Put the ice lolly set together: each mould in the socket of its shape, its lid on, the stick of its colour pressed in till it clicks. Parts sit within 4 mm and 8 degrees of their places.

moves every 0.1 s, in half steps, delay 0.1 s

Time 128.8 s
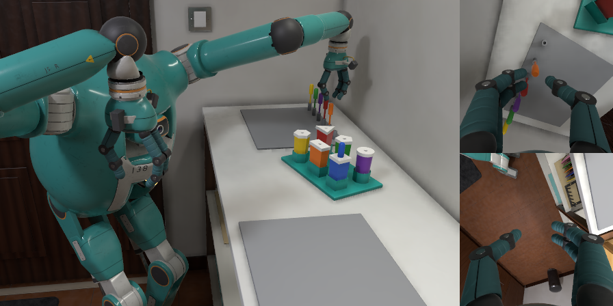C526 R458590417500600500595500469048t500467645i512532647m488533646e391555396 L586609588500600500413500450029t500523645i512477646m488477646e536550533

L498536498
L498540498
L500534498
L500526500
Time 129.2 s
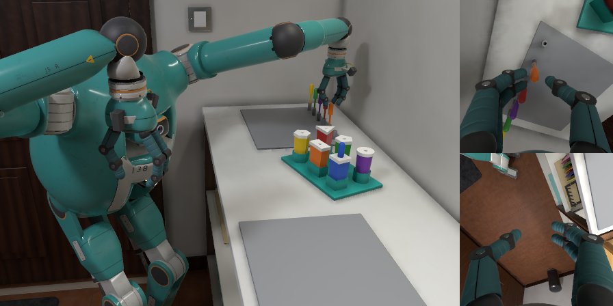C526 R458590417500600500595500469048t500467645i512532647m488533646e391555396 L586616588500600500413500450029t500523645i512477646m488477646e537554531

L500518500
L500510500
hold
hold
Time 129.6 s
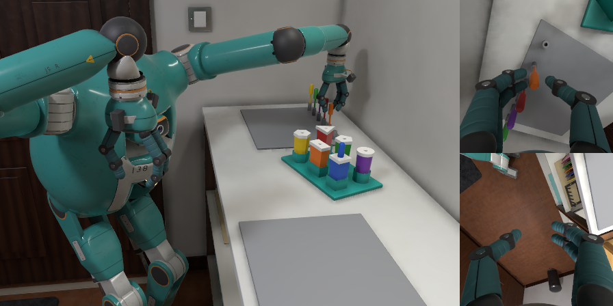C526 R458590417500600500595500469048t500467645i512532647m488533646e391555396 L586619588500600500413500450029t500523645i512477646m488477646e538556531

hold
Lt500495500i500504500m500505500
hold
Lt500495500i500505500m500505500
Lt500495500i500504500m500505500
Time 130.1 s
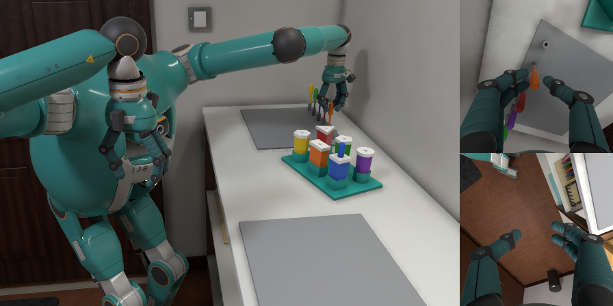C526 R458590417500600500595500469048t500467645i512532647m488533646e391555396 L586619588500600500413500450020t500518645i512481646m488482646e538556531

Lt500496500i500504500m500505500
Lt500495500i500505500m500505500
Lt500496500m500505500
Lt500496500i500505500m500505500
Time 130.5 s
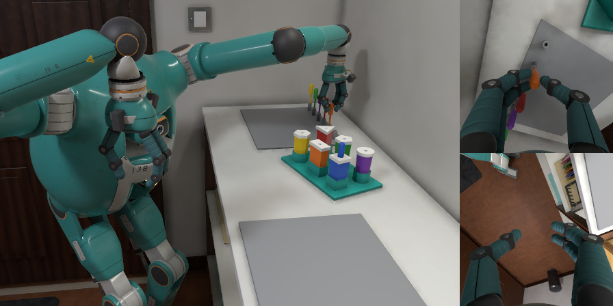C526 R458590417500600500595500469048t500467645i512532647m488533646e391555396 L586619588500600500413500450009t500513645i512486646m488487647e538556531

Lt500500501i500505500m500505500
Lt500498499i500501499m500501499
Lt500493497i500503498m500504498
Lt500488494i500506497m500506497
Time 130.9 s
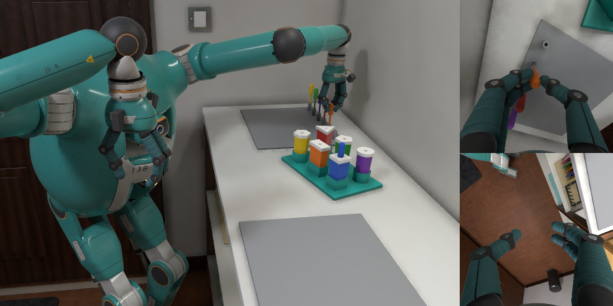C526 R458590417500600500595500469048t500467645i512532647m488533646e391555396 L586619588500600500413500450007t500512646i512487646m488489646e538556531

L500484500t500488495i500508497m500508497
L500454500i500509497e493474503
L497426493m500509497e486460502
L492406483e480450499
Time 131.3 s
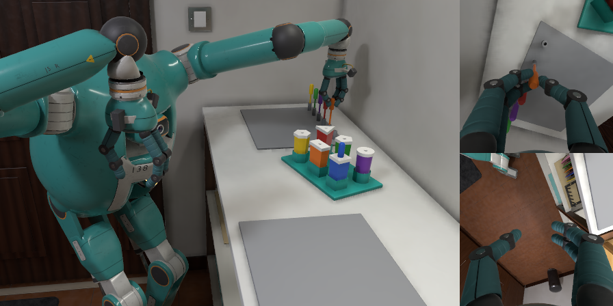C526 R458590417500600500595500469048t500467645i512532647m488533646e390554396 L586610587500600500413500450005t500510645i512487646m488489646e536551532

L486416459e469460477
L476438428e457472451
L470460405e447488432
L467476396e442498427
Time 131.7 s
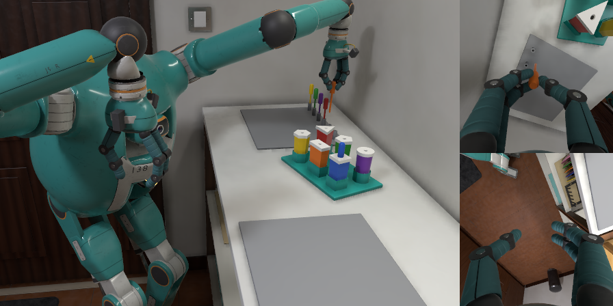C526 R458590417500600500595500469048t500467645i512532647m488533646e391555396 L581595573500600500413500450005t500510645i512487646m488490646e527544522

L465486396e436502428
L465486394e435500436
L465486394
L465488396
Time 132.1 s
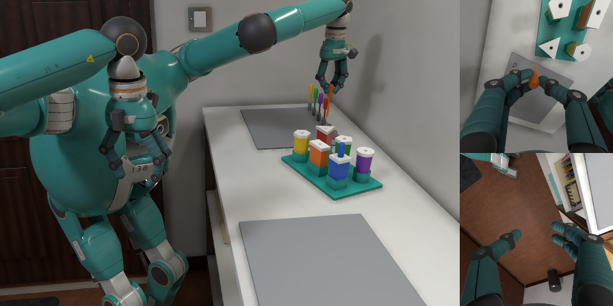C526 R458590417500600500595500469048t500467645i512532647m488533646e391555396 L573592550500600500413500450005t500510645i512487646m488490646e513545507

L467488396
L467486394e437508460
L467486398e440506467
L467486398e440512469
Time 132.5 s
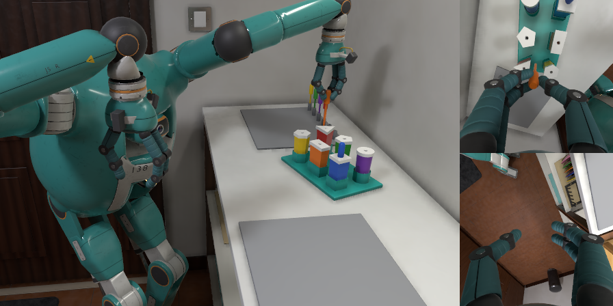C526 R458590417499600500595501469048t500467645i512532647m488533646e391555396 L566589527500600500413500450005t500510645i512487646m488490646e499548498

L472496415e455512477
L482514443500500500500e468508485
L490518470e481500493
hold
